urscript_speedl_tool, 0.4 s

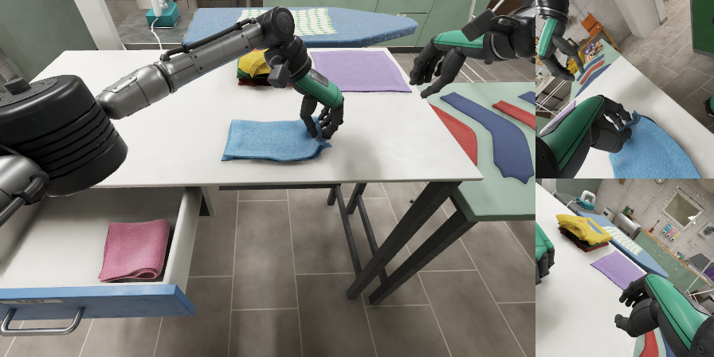R 312 273 479, -11 98 18, -18 -20 96, 22, tips 15 28 124, 21 65 126, 4 65 126, -12 67 122, -28 69 109. L 106 355 428, -1 100 0, -100 -1 6, 2, tips 16 -43 121, 26 -60 125, 4 -61 125, -13 -55 122, -27 -56 110. Base. Head 0 42. Camera 1284, 0 76 65, 100 0 0

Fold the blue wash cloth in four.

speedl(in_tool([0.000, 0.000, 0.000, 0.00, 0.00, 0.00]), a=5) # right
rq_move(194) # right
set_thumb([0.000, 0.000, 0.000]) # right
set_index([0.000, 0.000, 0.000]) # right
set_middle([0.000, 0.000, 0.000]) # right
set_ring([0.000, 0.000, 0.000]) # right
set_little([0.000, 0.000, 0.000]) # right
speedl(in_tool([-0.001, 0.031, -0.072, 0.30, -0.01, -0.02]), a=5) # left
rq_move(255) # left
set_thumb([0.000, 0.000, 0.000]) # left
set_index([0.000, 0.000, 0.000]) # left
set_middle([0.000, 0.000, 0.000]) # left
set_ring([-0.001, 0.004, -0.001]) # left
set_little([0.000, 0.003, 0.000]) # left
set_base([0.000, 0.000, 0.000])
set_head([0.00, 0.00])
